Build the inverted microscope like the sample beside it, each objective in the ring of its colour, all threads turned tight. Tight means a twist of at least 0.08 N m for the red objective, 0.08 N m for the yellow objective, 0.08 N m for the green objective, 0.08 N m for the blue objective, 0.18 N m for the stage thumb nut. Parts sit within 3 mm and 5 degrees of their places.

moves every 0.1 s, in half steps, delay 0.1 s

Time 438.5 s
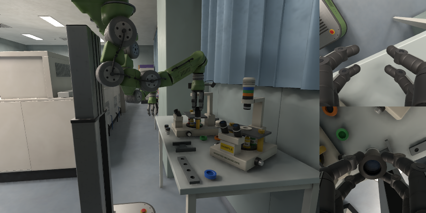C510 R551540478501600499470500405024t519480646i518521646m482519646r482480645e486502444 L483578606500600500539500592042t519529646i518471646m482471646r482529647e453532537

R510420608502472499500
R511420610502472499500
R513424609502474499500e543424572
R513428611501476497500e541422575 Le501504502
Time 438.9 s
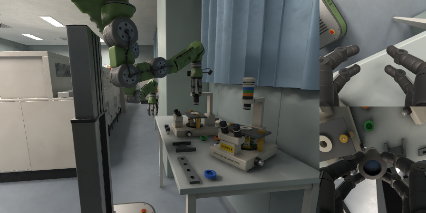C510 R553523502501600499490499401024t519480646i518521646m482519646r482480645e495487458 L483578606500600500539500592042t519529646i518471646m482471646r482529647e452532537

R514434613501480497500
R515446615501482497500
R515456611504484499500
R512486580504490499500
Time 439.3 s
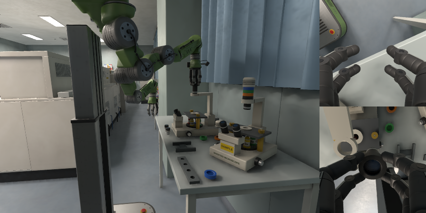C510 R556510526501600499506498400024t519480646i518521646m482519646r482480645e504471475 L483578606500600500539500592042t519529646i518471646m482471646r482529647e452533537

R507510546503496497500
R504516518i501476490m501476490r501522491
hold
R500500494502500499500i501476490m501476490r501522491
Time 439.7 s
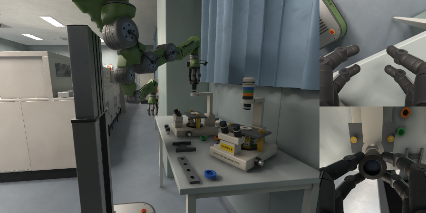C510 R558509539502600499511499401024t519480646i518521646m482519646r482480645e507468484 L483579606500600500539500592042t519529646i518471646m482471646r482529647e452533537

Ri501476490m501476490r501522491
Ri501476490m501476490r501522491
R497504499501500497500i501476490m501476490r501522491
R497508497i501475490m501476490r501522491
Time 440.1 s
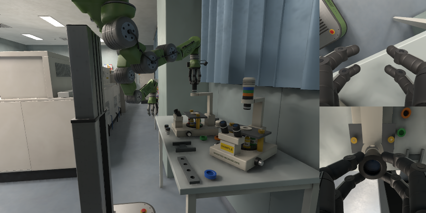C510 R558509539502600500511500401024t519480646i518521646m482519646r482480645e507469484 L483578606500600500539500592042t519529646i518471646m482471646r482529647e452533537

R498508494499500498500i501475490m501476490r501522491
R498508494i501476490m501476490r502522491
R497510497i502476490m502476490r502522491
R497510497i502476490m502476490r502522491
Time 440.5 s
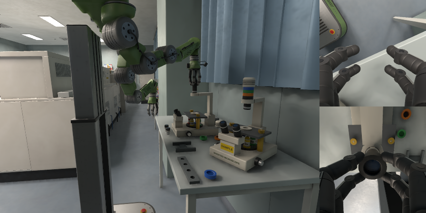C510 R559511539503600500511499401024t519480646i518520646m482519646r482480645e507471483 L483578606500600500539500592042t519529646i518471646m482471646r482529647e452533537

R497506499i502476490m502476490r502522491
Ri502476490m502476490r502522491
Ri502476490m502476490r502522491
Ri502476490m502476490r502522491
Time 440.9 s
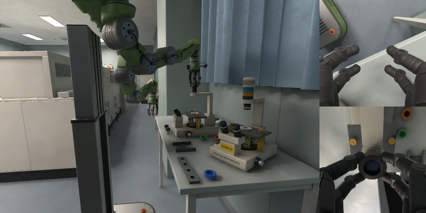C510 R558513539503600500511499401024t519480646i518520646m482519646r482480645e507472484 L483578606500600500539500592042t519529646i518471646m482471646r482529647e452533537

Ri502476490m502476490r502522491
Rt498518493i502476490m502476490r502522491
R499498496i502476490m502476490r502522491
R498498494i502476490m502476490r502522491
Ri502476490m502476490r502522491
Ri502476490m502476490r502522492
Ri502476490m502476490r502522492
Ri502476490m502476490r502522492
R497500497i502476490m502476490r502522491
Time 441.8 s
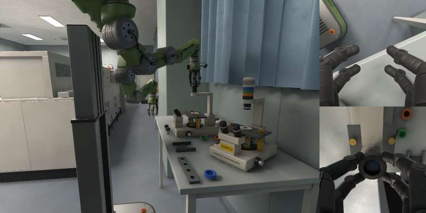C510 R559513539503600500511499401024t519480646i518520646m482519646r482480646e507473483 L483578606500600500539500592042t519529646i518471646m482471646r482529647e452533537

R499514496i502476490m502476490r502522491
R499528496i502476490m502476490r502522491
R499536496i502476490m502476490r502522491
R499536496i502476490m502476490r502522491
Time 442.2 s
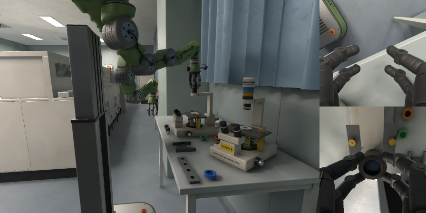C510 R559518539503600500511499401024t519480646i518520646m482519646r482480646e507475483 L483578606500600500539500592042t519529646i518471646m482471646r482529647e452533537

R499532498i502476490m502476490r502522491
R499526496i502476490m502476490r502522491
R497514497i502476490m502476490r502522491
Ri502476490m502476490r502522491
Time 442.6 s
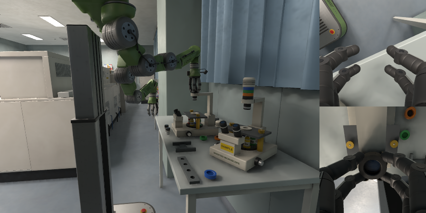C510 R559524539503600500511499401024t519480646i518520646m482519646r482480646e507480483 L483578606500600500539500592042t519529646i518471646m482471646r482529647e452533537

Ri502476490m502476490r502522491
Ri502476490m502476490r502522491
Rt499513495i502482493m502483493r502516494 L500494500
Rt500504499i500495499m500495499r500505499 L501476504
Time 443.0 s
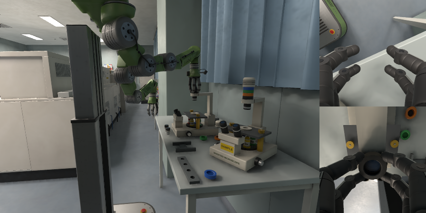C510 R559524539503600500511500401024t519480646i518520646m482519646r482480646e507480483 L483578606500600500539500592042t519529646i518471646m482471646r482529647e452533537

R499498496t500499500i500501500m500501500r500499500 L503456509
Rt500499500i500501500m500501500r500499500 L505436515500502500500
R499494498t500498500i500501500m500501500r500498500 L506424519
R499478496t500498500i500502500m500502500r500498500 L506434517500502500500
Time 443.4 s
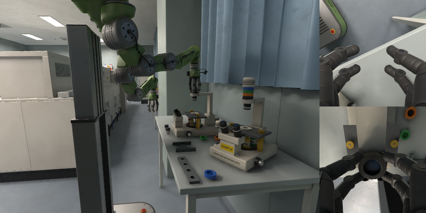C510 R559524539503600500511499401029t519478647i518523646m482522646r482478646e507480483 L484568609500600500540500592042t519529646i518471646m482471646r482529647e454529540

R500458494t499494500i500506500m500507500r500494500 L502454512
R511438477t499487500i500512500m500514500r500487500e503480501 L499476504e502472506
R526440458t499489500m500512500r500489500
R546482434501500502500t500494500m500507500
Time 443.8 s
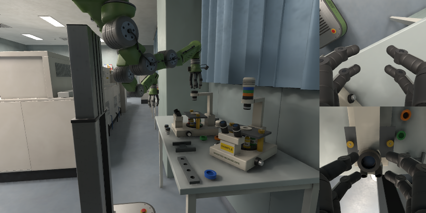C510 R560517537503600500511499401041t519471647i518528647m482528647r482472646e508477482 L485560611500600500540500592042t519529646i518471646m482471646r482529647e456523544

R559532417r500498500e525504456 L499498496e501504502
R560570415i500501500 Le501504502
R555586425501500502500
R546598434
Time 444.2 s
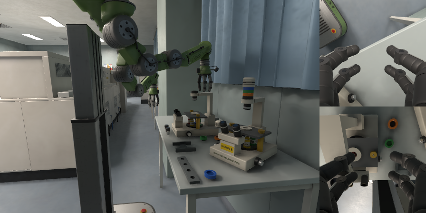C510 R573523520502600500511500401054t518465647i518535646m482535647r482465646e513478474 L485560611500600500540500592042t519529646i518471646m482471646r482529647e456522544

R541602440500500500500
R535608446500500500500
R532612451
R531610454500500500500
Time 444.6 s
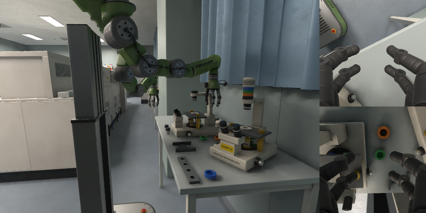C510 R581543510500600500511500401054t518465647i518535646m482535647r482465646e517490468 L485560611500600500540500592042t519529646i518471646m482471646r482529647e456522544

R528602457
R524576465
R517548475
R508520487
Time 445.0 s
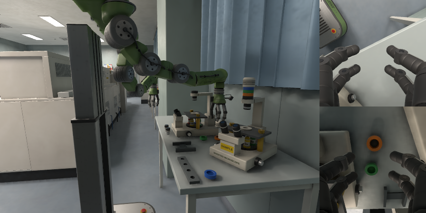C510 R588565500499600499511499401054t518465647i518535646m482535647r482465646e520496464 L485560611500600500540500592042t519529646i518471646m482471646r482529647e456522544

hold
hold
hold
hold
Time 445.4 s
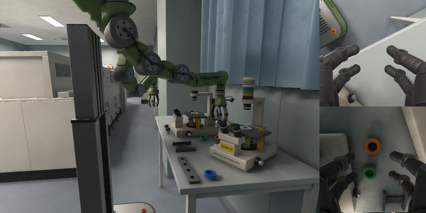C510 R589566500500600500511500401054t518465647i518535646m482535647r482465646e521497463 L485560611500600500540500592042t519529646i518471646m482471646r482529647e456522544

hold
R497502499e503502501 L499504498e500504500
R497516499e503516501 L497518499e500516500
R497534497e503528501 L497534499e499532498
R497544497e504534501 L497544497e499542498
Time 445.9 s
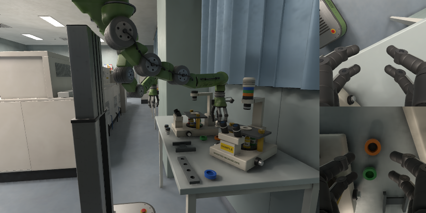C510 R589569500500600500511500401054t518465647i518535646m482535647r482465646e521498463 L485563611500600500540500592042t519529646i518471646m482471646r482529647e455523544

R497542499e504536501 L499540498e500542500
R497538499e503538501 L499538498e500542500
R497536499e502538499 L499536498e500540500
R497530497e502538499 L497530499e500536500
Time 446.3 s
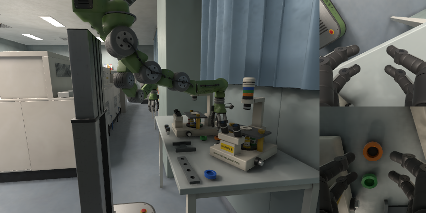C510 R589577500500600500511500401054t518465647i518535646m482535647r482465646e521506463 L485571611500600500540500592042t519529646i518471646m482471646r482529647e455532544

Re502526499 L497514499e501522502
R499502496
hold
R497500497
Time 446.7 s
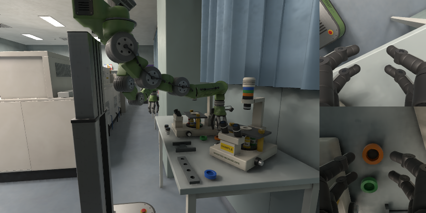C510 R589581500500600500511500401054t518465647i518535646m482535647r482465646e521512463 L485575611500600500540500592042t519529646i518471646m482471646r482529647e455537544

hold
R497500499
R499510498
R499522498503502501500
R499528496
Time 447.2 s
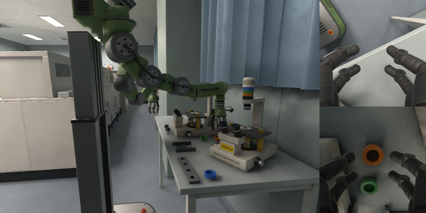C510 R589582500500600500511499401054t518465647i518535646m482535647r482465646e521512463 L485575611500600500540500592042t519529646i518471646m482471646r482529647e456537544

R499526496
R499516498
hold
hold
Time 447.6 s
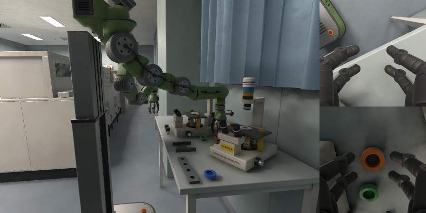C510 R589588500499600500510501400054t518465647i518535646m482535647r482465646e522512463 L485575611500600500540500592042t519529646i518471646m482471646r482529647e456537544

hold
R497510497t500505500i500495500m500495500r500504501
R497524497499498498500
R497530497t500505500i500495500m500495500r500505500
R496526499t500505500i500495500m500495500r500505500
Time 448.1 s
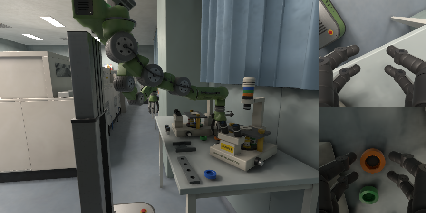C510 R589589500500600500510500401050t518467647i518533646m482533647r482467647e522512464 L485575611500600500540500592042t519529646i518471646m482471646r482529647e455537544

R497514499t500505500i500495500m500495500r500505500
Rt500505500i500495500m500495500r500505500
Rt500505500i500495500m500495500r500505500
Rt500505500i500495500m500495500r500505500
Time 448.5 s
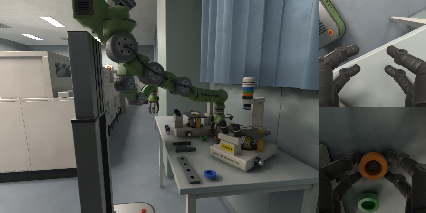C510 R589594500500600500511500401036t518474647i518526646m482526647r482473647e523511464 L485575611500600500540500592042t519529646i518471646m482471646r482529647e456537544

Rt500505500i500495500m500495500r500505500
Rt500501500i500495500m500499500r500505500
Rt500503499i500496499m500496499r500504499
Rt500510497i500488496m500487496r500512496
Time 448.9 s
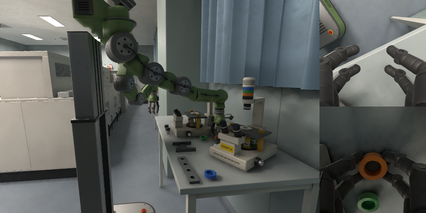C510 R589594500500600500511500401029t519478647i518523647m482523647r482477647e523512464 L485575611500600500540500592042t519529646i518471646m482471646r482529647e455537544

Rt500516494i500480492m500478492r500520492
Rt500517493i500477490m500476490r500523490
R497494497i500478491r500522491
R497480497
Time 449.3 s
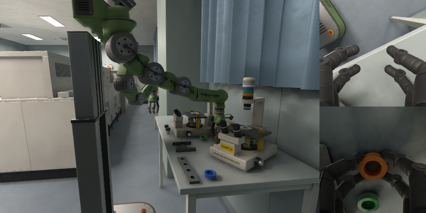C510 R589594500500600500511500401024t519480646i518521646m482521646r482480646e523512464 L485575611500600500540500592042t519529646i518471646m482471646r482529647e456537544

R497462497m500478491
R497452497
R497452497
R497468499
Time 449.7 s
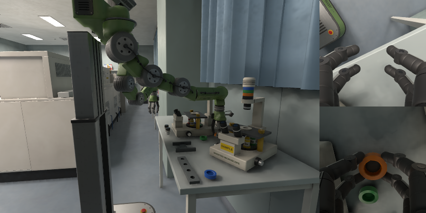C510 R589588500500600500511500401024t519481646i518521646m482521646r482480646e521513463 L485575611500600500540500592042t519529646i518471646m482471646r482529647e456537544

hold
hold
hold
hold
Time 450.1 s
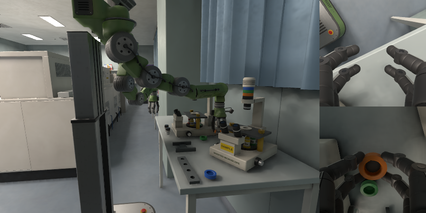C510 R589584500500600500511500401024t519481646i518521646m482521646r482480646e521512463 L485575611500600500540500592042t519529646i518471646m482471646r482529647e456537544

R497490497 L497490497
R497474497e503474501 L497474497e500478500
R497458497e504454501 L497458499e500460500
R499444498e504444501 L499446498e500448500
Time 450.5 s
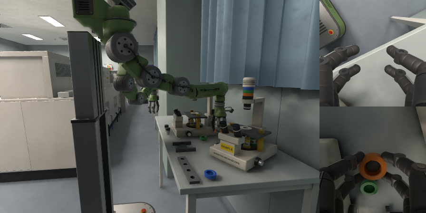C510 R589583500500600500511500401024t519481646i518521646m482521646r482480646e521511463 L485574611500600500540500592042t519529646i518471646m482471646r482529647e455535544

R497442497e503448501 L497442497e501446502
R497442497e503448501 L497442499e501448502
R497450497e503450501 L499448498e501452502
R497454499e503452501 L499454498e500456500
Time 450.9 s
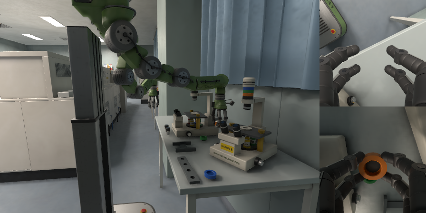C510 R589571500500600500511500401024t519481646i518521646m482521646r482480646e521500463 L485563611500600500540500592042t519529646i518471646m482471646r482529647e456524544

R497454499e503454501 L499456498e500458500
R497460497e503456501 L497462499e500462500
R497472497e504460501 L497474497e499470498
R497490497e505478503 L497488497
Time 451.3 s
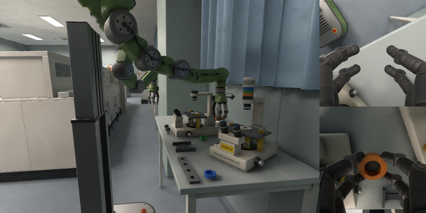C510 R589561500500600500511500401024t519481646i518521646m482521646r482480646e521490463 L485553611500600500540500592042t519529646i518471646m482471646r482529647e456515544

Re504492501
hold
hold
hold
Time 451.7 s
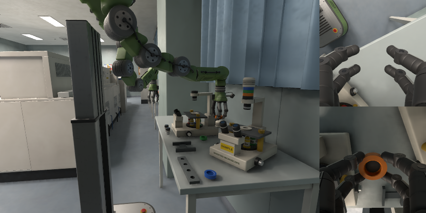C510 R589560500500600500511500401024t519481646i518521646m482521646r482480646e521488463 L485551611500600500540500592042t519529646i518471646m482471646r482529647e455513544

R489476510t498514495i501478492m501478491r501521492
R476454523i501478492m501478491r501521492
R468426536i501479492m501478491r501521492
R461406542t499515494i501479492m501478491r501521492 L497498499
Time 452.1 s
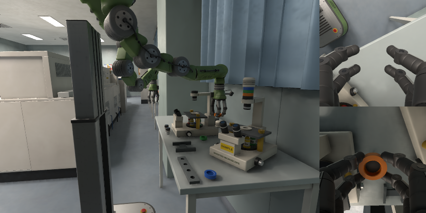C510 R588557501500600500511500401024t519481646i518520646m482521646r482480646e519488464 L485551611500600500540500592042t519529646i518471646m482471646r482529647e455513544

R457392550i501479492m501478491r501521492
R454392553500500500500i501479492m501478491r501521492
R450398559i501479492m501478491r501521492
R445404564i501479492m501478491r501521492
